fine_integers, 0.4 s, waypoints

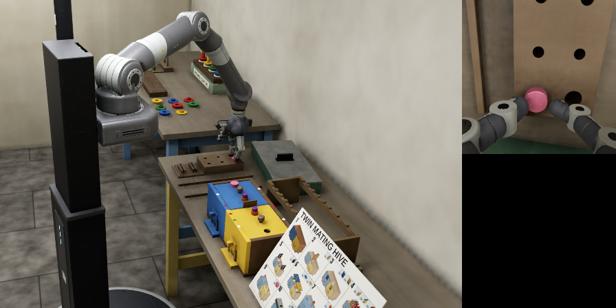R 649 223 76, 0 0 -100, 17 98 0, 22, tips 0 -24 176, 30 125 157, 0 22 178, -30 124 157. Base. Camera -470 -1529 1083, 48 76 -44, 86 -50 6
64908,22255,7647,-2744,-31283,16,2241,0,-2398,17596,3034,12487,15685,0,2173,17809,-3034,12445,15693,0,0,0

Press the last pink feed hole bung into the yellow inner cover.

64930,22258,7434,-2752,-31297,2,1708,0,-1998,17596,3034,12494,15710,0,1773,17809,-3034,12473,15668,1,0,-3
